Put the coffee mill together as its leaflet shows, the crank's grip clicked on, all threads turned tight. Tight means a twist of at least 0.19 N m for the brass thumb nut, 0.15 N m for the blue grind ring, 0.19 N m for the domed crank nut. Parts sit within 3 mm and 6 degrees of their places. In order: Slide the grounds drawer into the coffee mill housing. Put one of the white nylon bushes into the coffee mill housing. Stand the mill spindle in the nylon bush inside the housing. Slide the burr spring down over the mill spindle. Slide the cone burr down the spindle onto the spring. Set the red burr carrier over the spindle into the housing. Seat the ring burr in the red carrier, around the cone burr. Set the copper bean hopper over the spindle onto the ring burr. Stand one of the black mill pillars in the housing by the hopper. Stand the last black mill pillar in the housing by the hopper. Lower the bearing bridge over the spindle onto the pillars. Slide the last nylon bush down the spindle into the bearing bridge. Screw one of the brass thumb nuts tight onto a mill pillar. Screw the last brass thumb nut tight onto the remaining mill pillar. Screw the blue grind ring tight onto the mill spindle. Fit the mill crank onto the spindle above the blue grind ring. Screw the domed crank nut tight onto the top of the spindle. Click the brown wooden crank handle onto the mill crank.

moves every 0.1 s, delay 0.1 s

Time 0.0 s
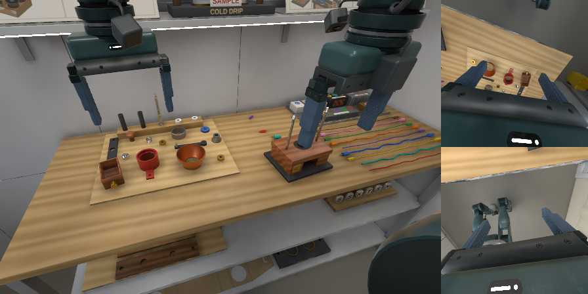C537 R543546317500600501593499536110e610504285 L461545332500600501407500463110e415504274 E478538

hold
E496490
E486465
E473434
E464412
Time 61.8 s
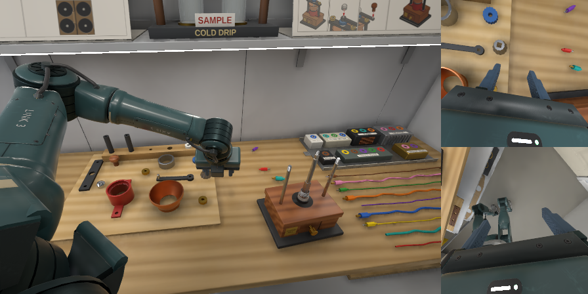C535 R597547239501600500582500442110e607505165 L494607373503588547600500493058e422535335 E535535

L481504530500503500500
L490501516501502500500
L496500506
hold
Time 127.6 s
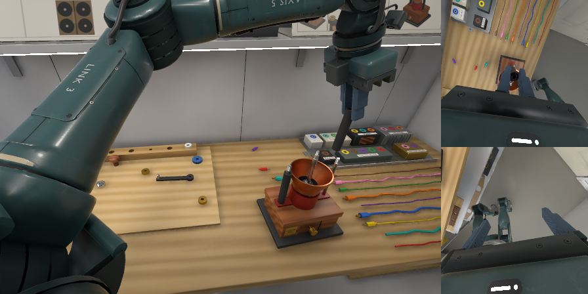C535 R597547239501600500582499442110e607505165 L567547344534594508521501402017e475509332 E535535

L503509498
L500507500
hold
hold
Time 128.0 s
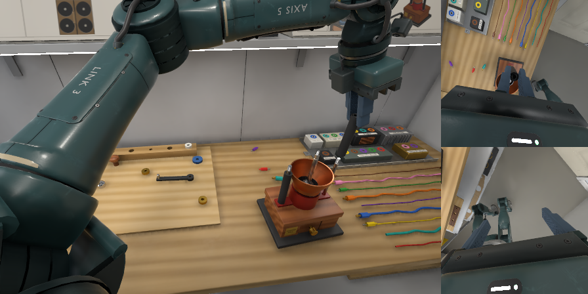C535 R597547239501600500582499442110e607505165 L568550343535594508520501402017e475510332 E535535

hold
L500501500
L500502500
L500503500
L499504500
L499505500
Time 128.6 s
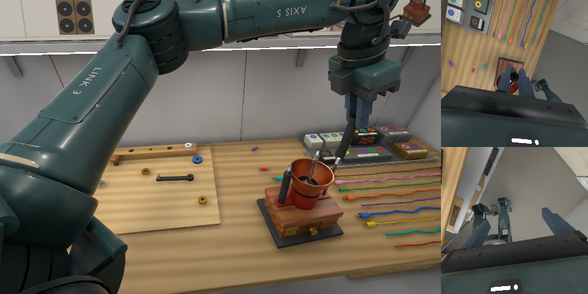C535 R597547239501600500582499442110e607505165 L568550343534594508520501402017e475511332 E535535

L500505500
L501505500
L500505500
L500505500
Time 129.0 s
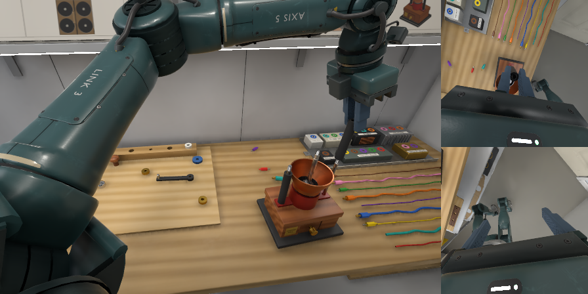C535 R597547239501600500582499442110e607505165 L568553344534594508520501402017e475512333 E535535

L500505500
L500505500
L500505500
L500506500
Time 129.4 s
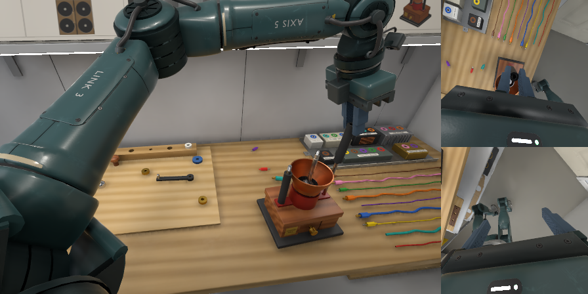C535 R597547239501600500582499442110e607505165 L568555343534594508520501402017e475513333 E535535

L500506500
L500505500
L500505500
L500504500
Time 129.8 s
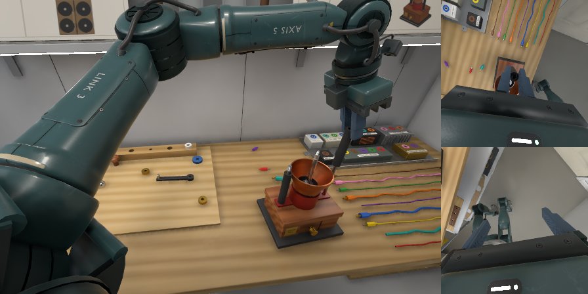C535 R597547239501600500582499442110e607505165 L568557343534594508520501402017e474514334 E535535

hold
hold
hold
L500505500
L500512500
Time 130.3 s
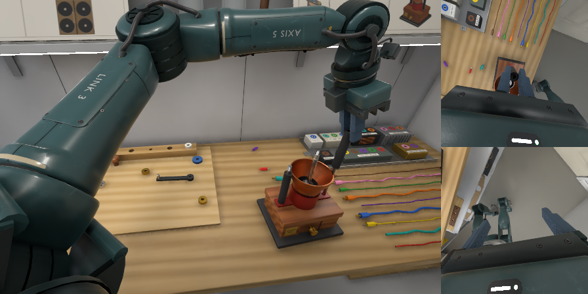C535 R597547239501600500582499442110e607505165 L568558343534594508520501402017e474514334 E535535

L500523500
L500531500
L500536500
L500535499e501510503
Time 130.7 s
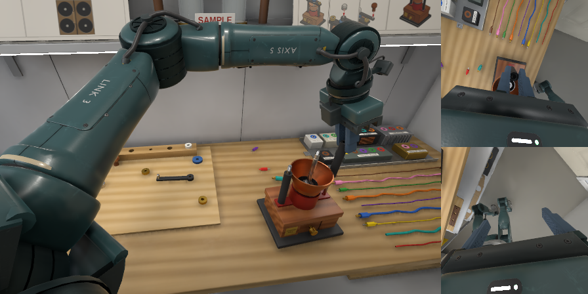C535 R597547239501600500582499442110e607505165 L568567344534594508520501402017e474518336 E535535

L500528499e501508502
L500521499
L500513500
L500508500
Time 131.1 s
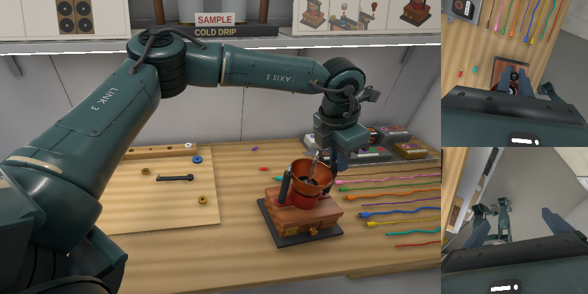C535 R597546239501600500582499442110e607505165 L568580344535593508520501402017e474522337 E535535

hold
hold
hold
L500500500500500500531
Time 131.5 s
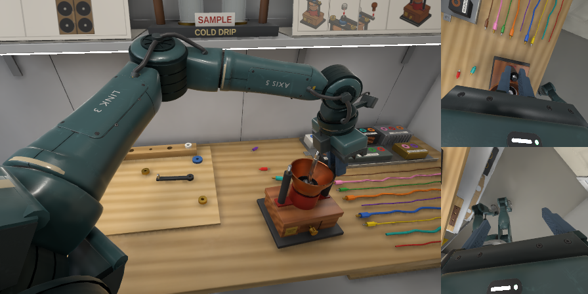C535 R597546239501600500582499442110e607505165 L568582344534594508520501402017e475523337 E535535

hold
hold
hold
hold
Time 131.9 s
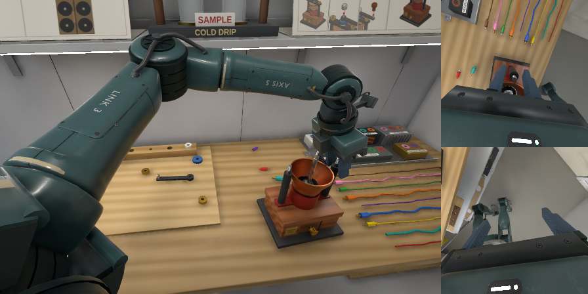C535 R597546239501600500582499442110e607505165 L568582344535594508520501402040e475523337 E535535

hold
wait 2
L500496500
L500490500
L496485499500499500500
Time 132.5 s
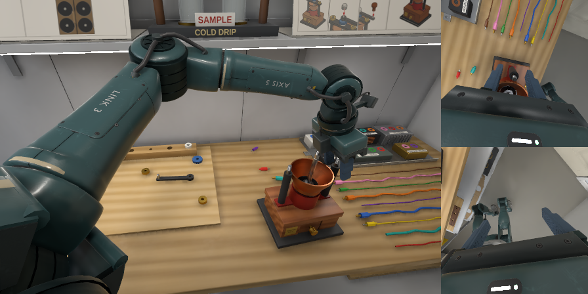C535 R597546239501600500582499442110e607505165 L568581344534594508520501402048e475523337 E535535

L489483498500497501500
L474486495499494502500
L457494490499490502500
L444501488499488503500
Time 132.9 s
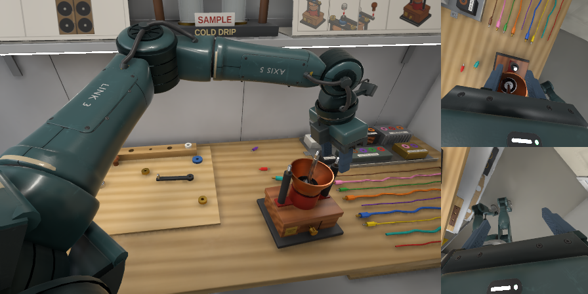C535 R597547239501600500582500442110e607505165 L562575342533594509525501403048e469519337 E535535

L437504486499486504500
L435505487498485504500e447494497
L436506490498485504500e447499495
L435509499498485504500e446505492
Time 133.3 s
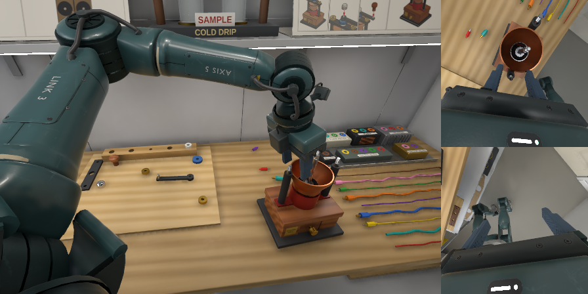C535 R597546239501600500582500442110e607505165 L537576337527595514544501410048e448516338 E535535

L437513509498485504500e446511490
L438516516497485503500
L438517520497485503500
L439517522497485504500
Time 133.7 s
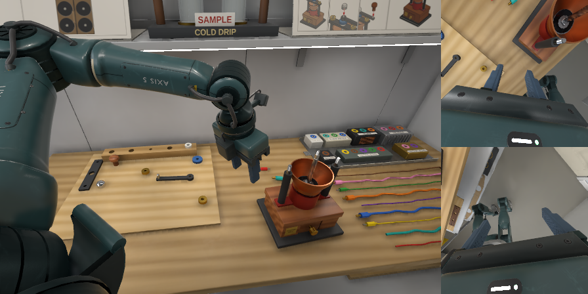C535 R597546239501600500582500442110e607505165 L510581340520597516563500422048e424521333 E535535

L439516522497485504500
L439517522497485503500
L439517522498485503500
L438517522497485503500
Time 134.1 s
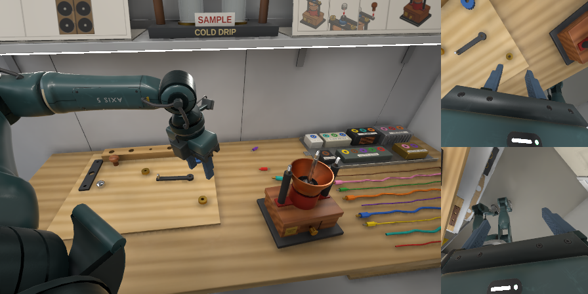C535 R597546239501600500582500442110e607505165 L484588349512598515578499438048e404533324 E535535

L438517522497485503500
L438517522497485502500
L440516521497485502500
L440516521497485502500e487518477
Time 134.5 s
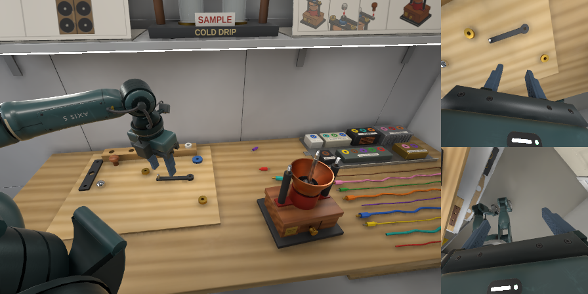C535 R597546239501600500582500442110e607505165 L457596359507599512590499457048e391544311 E535535

L440517521497485502500e491516483
L440517522497485502500e493512486
L440516521497485502500
L440515522497485501500
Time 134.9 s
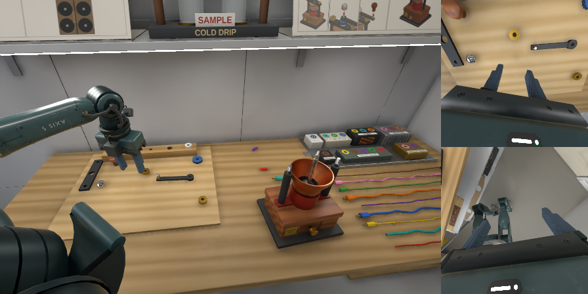C535 R597547239501600500582500442110e607505165 L431603368502600508598500478048e386550303 E535535

L439516522497485501500
L442516522497485501500
L444515520497486501500
L453512518498489500500
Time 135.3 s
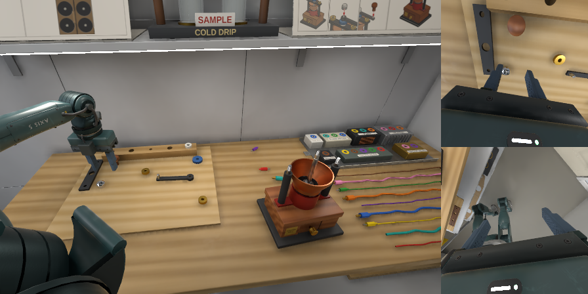C535 R597546239501600500582499442110e607505165 L406610377500600502600500501048e387549303 E535535

L467508513499492500500
L483504508500495501500
L494501504
L499500502
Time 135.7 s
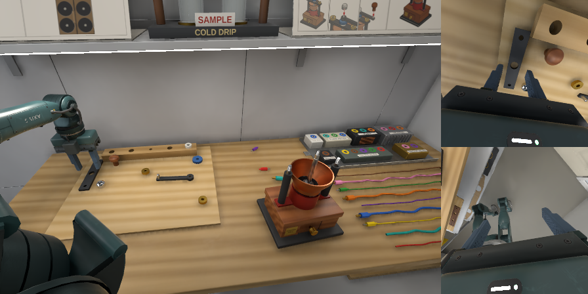C535 R597546239501600500582499442110e607505165 L390614382501600500599500514048e390546308 E535535

hold
hold
hold
L500504500
L501508500
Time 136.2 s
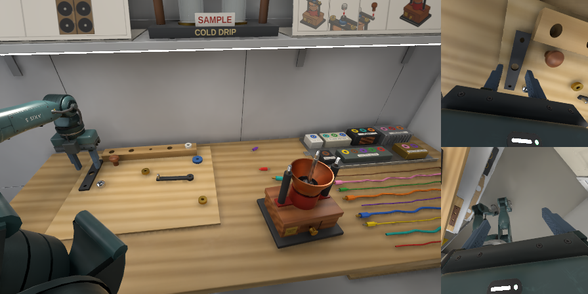C535 R597546239501600500582499442110e607505165 L390614383500600500599500514048e390546309 E535535

L501513499
L501516499
L501514499
L501509500
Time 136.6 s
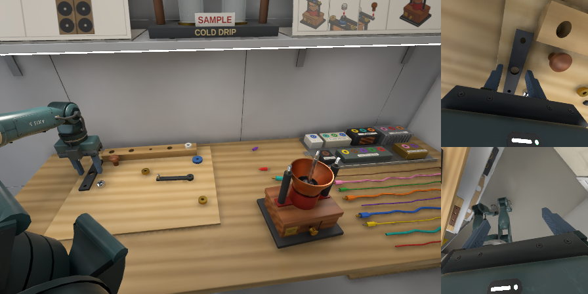C535 R597546239501600500582499442110e607505165 L390620382500600500599500514048e391545310 E535535

hold
L500501500
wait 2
L500501500500500500460
L500501500500500500460
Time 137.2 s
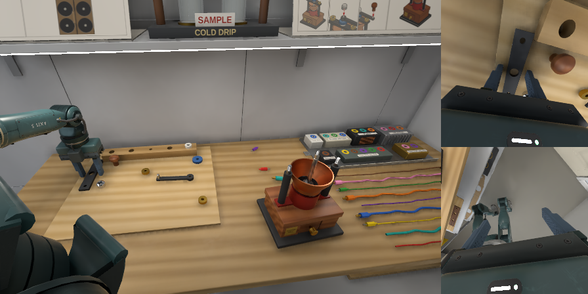C535 R597546239501600500582499442110e607505165 L391621382500600500599500514048e391545310 E535535

L499501500500500500460
L499501500500500500462
L499501500
hold
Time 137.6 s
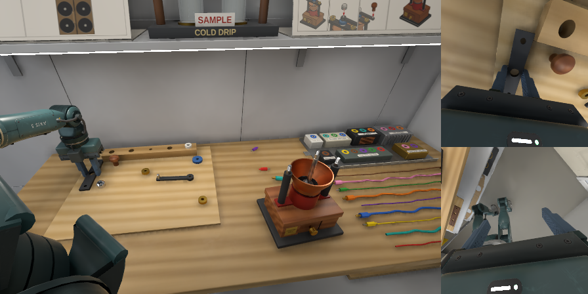C535 R597546239501600500582499442110e607505165 L391621383500600500599499514030e391545310 E535535

L500498500
L500492500
L500480501
L500468500
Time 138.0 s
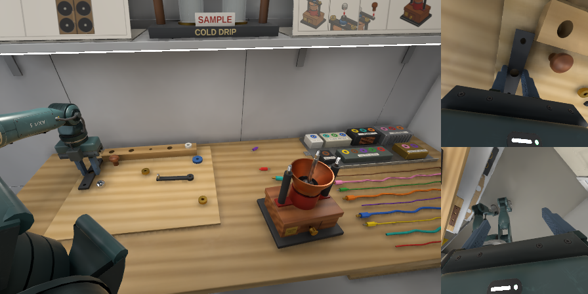C535 R597546239501600500582499442110e607505165 L391619382500600500599500514030e391545310 E535535

L505462499500501500500
L511462498500503500500
L525470494499506500500
L541479490499510500500
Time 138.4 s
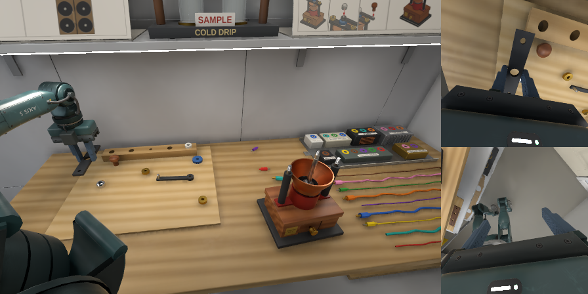C535 R597546239501600500582499442110e607505165 L394604382500600501599500511030e389546307 E535535

L553486487500514500500
L560489484500516500500
L563491483499516500500
L563491484499516499500
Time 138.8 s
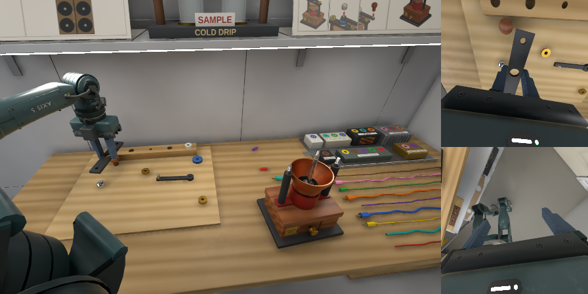C535 R597546239501600500582499442110e607505165 L417597376499600501599501490030e388546306 E535535

L563491484499516499500
L562492484500516499500
L563491484500516499500
L563491484500517499500
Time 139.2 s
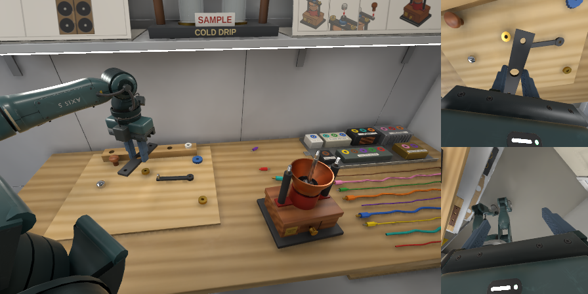C535 R597546239501600500582499442110e607505165 L444594369500600501594500467030e392543312 E535535

L563490484499517500500
L562488484500516500500e532482529
L560485484500516500500e534480527
L560481485500516499500e538480526
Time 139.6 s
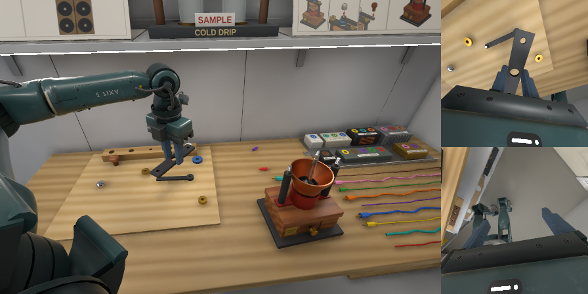C535 R597547239501600500582499442110e607505165 L471589361499600501583501444030e403537323 E535535

L558479486499516499500e542481524
L559478486500516499500e545479521
L559477485500516499500e547481518
L558476485500516499500e550483515
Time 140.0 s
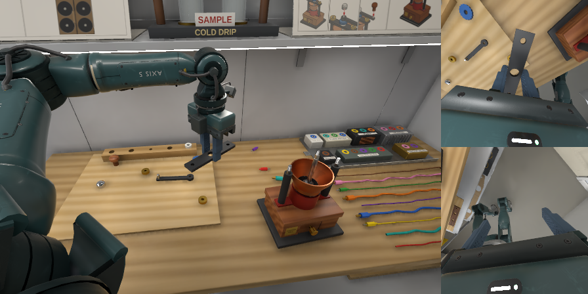C535 R597547239501600500582499442110e607505165 L496580355500600501567501426030e421528334 E535535

L558476485500516500500e553482511
L559477485500516500500
L558477486500516499500
L559477486500516499500
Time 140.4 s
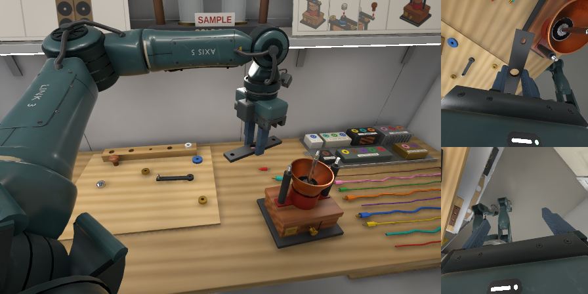C535 R597547239501600500582499442110e607505165 L521570348500600500548500412030e444520339 E535535

L558477486500516499500
L555478486500515500500
L544485489501512499500
L531496492501508499500
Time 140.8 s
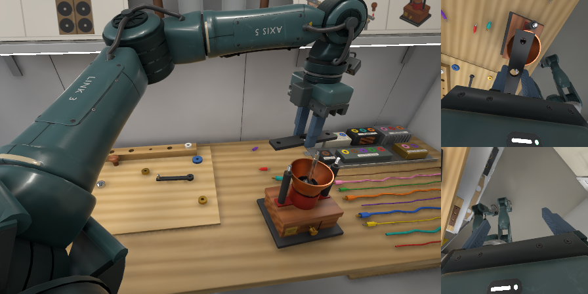C535 R597546239501600500582499442110e607505165 L545560342500600500526500404030e469516336 E535535

L516505496500504499500
L506509499
L501508500500501500500
hold
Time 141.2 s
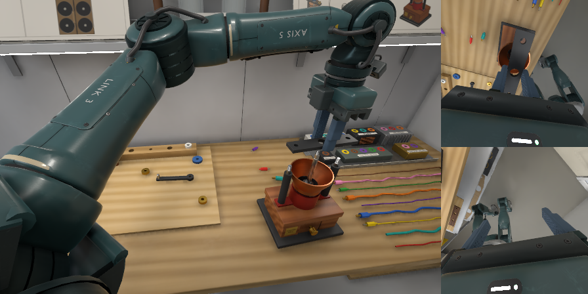C535 R597546239501600500582499442110e607505165 L552562340501600500521500402030e477516334 E535535

hold
hold
L499501500
L499503500
L499505500
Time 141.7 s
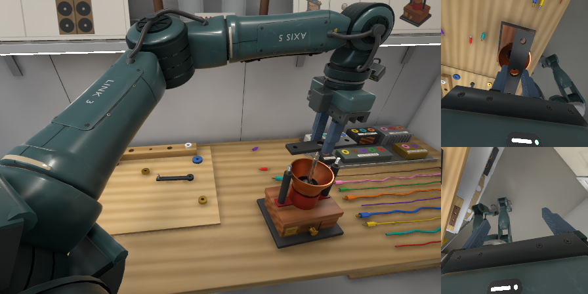C535 R597546239501600500582499442110e607505165 L551563340501600500520500402030e477517334 E535535

L499505500
L499505500
L499505500
L500505500
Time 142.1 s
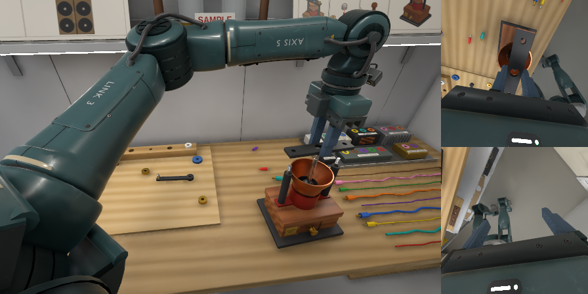C535 R597546239501600500582499442110e607505165 L551565340500600500520500402030e476518335 E535535

L500505500
L500505500
L500506500
L500506500
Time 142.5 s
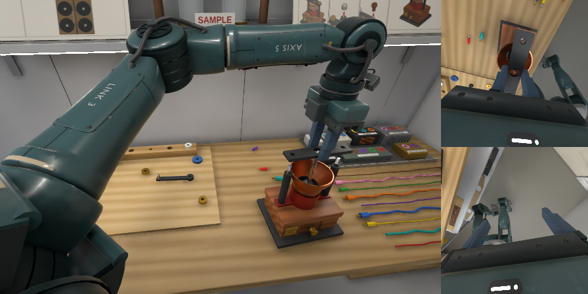C535 R597546239501600500582499442110e607505165 L551568340500600500520500402030e476519335 E535535

L500505500
L500505500e499499500
L500505500
L500505500
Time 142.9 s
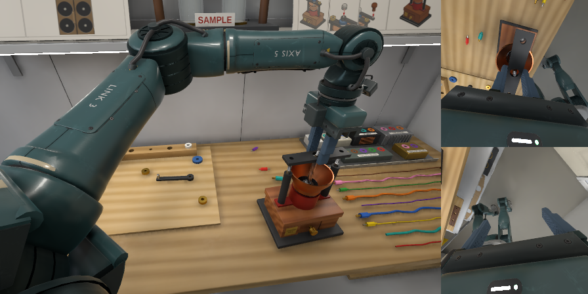C535 R597547239501600500582499442110e607505165 L551570340501600501520500402030e476520336 E535535

L500505500
L500505500
L500505500
L500505500
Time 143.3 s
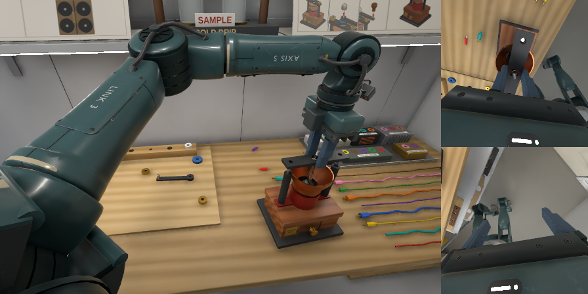C535 R597547239501600500582499442110e607505165 L551573340500600500520500402030e476520336 E535535

L500505500
L500505499
L500506499
L500506500
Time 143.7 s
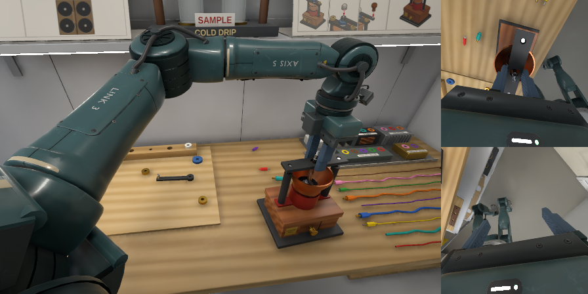C535 R597547239501600500582499442110e607505165 L551575340500600501520500402030e476521336 E535535

L500505500
L500505500
L500505500
L499507500
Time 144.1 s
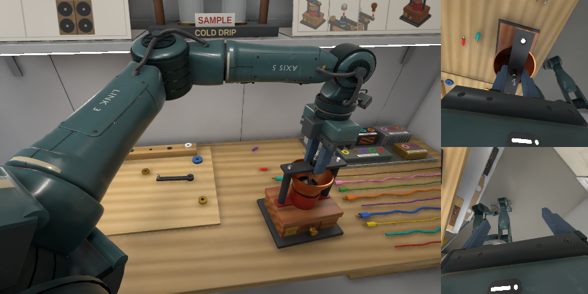C535 R597547239501600500582499442110e607505165 L551577340500600501520501402030e476522337 E535535

L500500500
hold
hold
hold
hold
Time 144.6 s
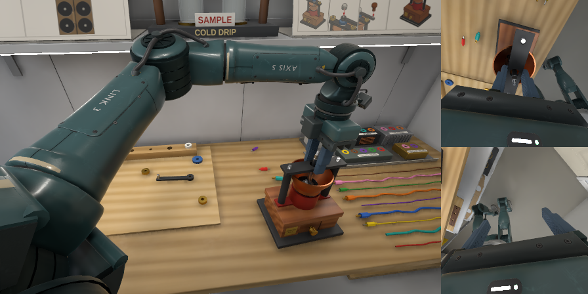C535 R597547239501600500582499442110e607505165 L551577340501600501520500402030e476522337 E535535

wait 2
L500501500
hold
L500501501
L501500501
L501500501
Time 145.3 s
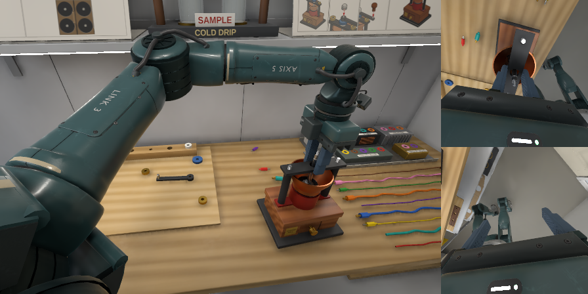C535 R597547239501600500582499442110e607505165 L551577340500600500520500402030e476523337 E535535

L500501501
L500502500
L499503500
L499504499
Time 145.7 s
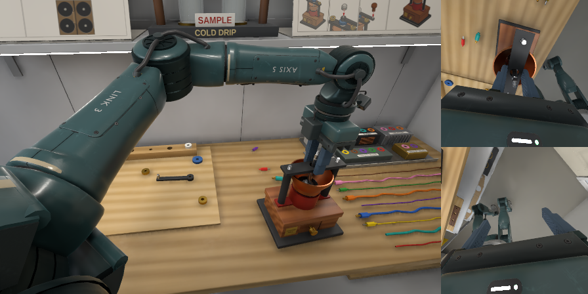C535 R597547239501600500582499442110e607505165 L551578340500600500520500402030e476523337 E535535

L499503500
L500502500
hold
hold
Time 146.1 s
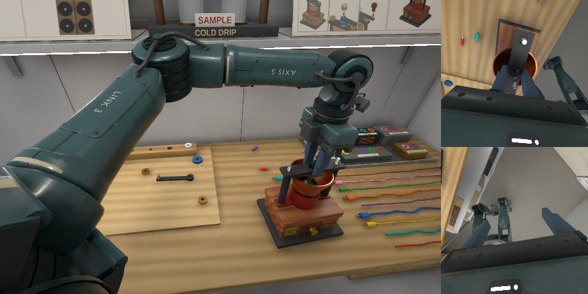C535 R597547239501600500582499442110e607505165 L551579340501600501520501402030e476523337 E535535

L500501500500500500510
L500501500500500500509
hold
hold
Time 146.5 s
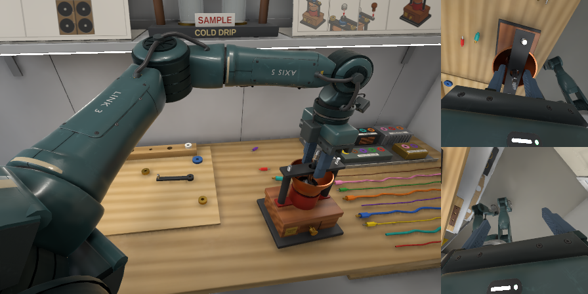C535 R597547239501600500582499442110e607505165 L551579340500600501520501402039e476523337 E535535

L500498500
L500491500
L497484500500499499500
L490478499500497499500
L478477498501494497500
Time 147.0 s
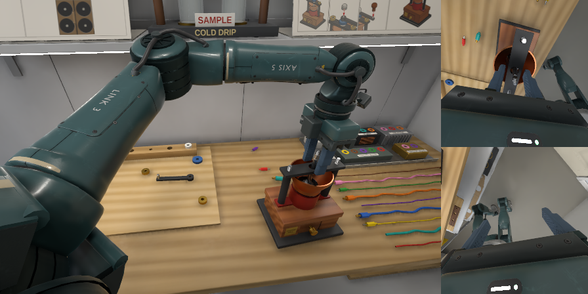C535 R597547239501600500582499442110e607505165 L551575340501600501521500402039e475522337 E535535

L462480498501489495500
L451489505502486494500
L451501519502485494500
L455513532502484494500
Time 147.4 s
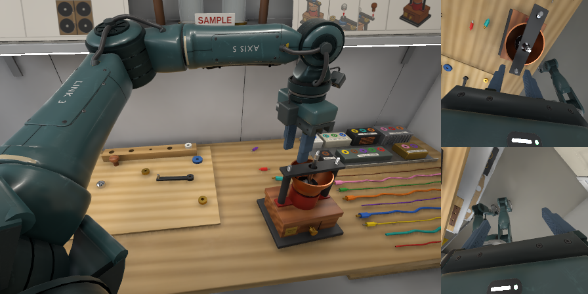C535 R597547239501600500582500442110e607505165 L536568341507600503535501406039e457519339 E535535

L458522542503484494500e451515498
L458526547504483494500e455516495
L459526548504484494500
L459527549505484495500
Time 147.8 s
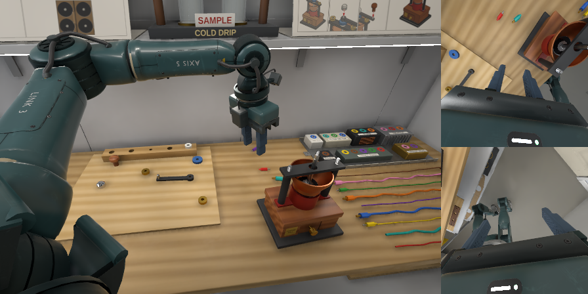C535 R597547239501600500582500442110e607505165 L518575357516598511556500417039e435525338 E535535

L458526550506483495500
L458526550506483495500
L458526549506484495500
L458526550506483496500e482511492
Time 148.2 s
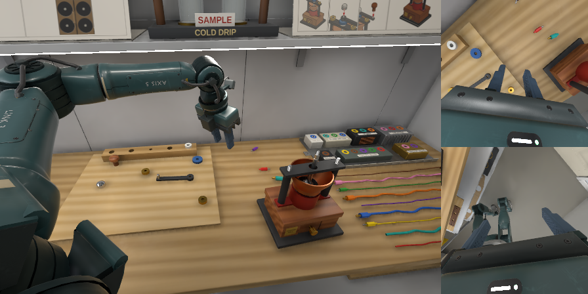C535 R597547239501600500582500442110e607505165 L500587379520596522575500434039e421533335 E535535

L458526550507483496500e486508493
L458526549507484496500
L459525547507484497500
L463521542507486498500
